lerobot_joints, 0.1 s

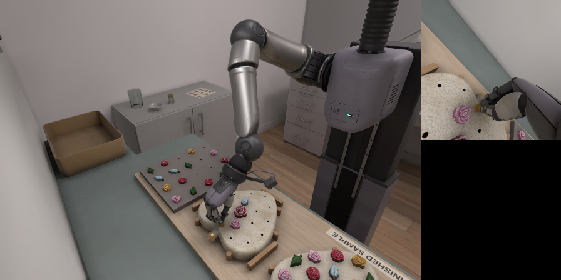R joints 120 11 30 101 60 36 -67, 546 -44 74, 2 0 -100, 100 -6 2, 0, tips 13 34 105, 19 42 105, 6 42 104, -8 34 51. Torso joints 835. Base. Camera 808 310 569, -49 -71 -51, -81 59 -5
{"j1.pos": 120.3, "j2.pos": 10.8, "j3.pos": 29.8, "j4.pos": 101.2, "j5.pos": 59.5, "j6.pos": 35.8, "j7.pos": -66.6, "grip.pos": 0, "thumb_x.pos": 12.8, "thumb_y.pos": 33.6, "thumb_z.pos": 104.6, "index_x.pos": 19.3, "index_y.pos": 41.7, "index_z.pos": 104.8, "middle_x.pos": 5.7, "middle_y.pos": 41.9, "middle_z.pos": 103.9, "ring_x.pos": -8.5, "ring_y.pos": 34.2, "ring_z.pos": 50.9, "t1.pos": 835.3, "forward.pos": 0.0, "left.pos": 0.0, "turn_left.pos": 0.0}

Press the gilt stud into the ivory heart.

{"j1.pos": 121.5, "j2.pos": 10.9, "j3.pos": 29.7, "j4.pos": 102.0, "j5.pos": 61.3, "j6.pos": 35.3, "j7.pos": -67.8, "grip.pos": 0, "thumb_x.pos": 12.8, "thumb_y.pos": 35.1, "thumb_z.pos": 103.1, "index_x.pos": 19.8, "index_y.pos": 45.2, "index_z.pos": 105.3, "middle_x.pos": 5.7, "middle_y.pos": 45.4, "middle_z.pos": 104.4, "ring_x.pos": -8.5, "ring_y.pos": 34.2, "ring_z.pos": 51.2, "t1.pos": 834.4, "forward.pos": 0.2, "left.pos": 0.0, "turn_left.pos": 0.0}
